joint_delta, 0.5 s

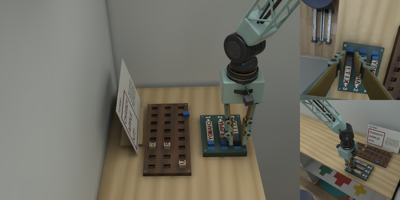R joints -41 39 111 0 30 40, 571 464 928, -1 0 -100, 0 100 0, 28. Torso joints 144. Base. Camera -440 648 1850, 80 7 -60, 4 -100 -6

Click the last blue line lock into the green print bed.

R499488496498514508501 B500500500
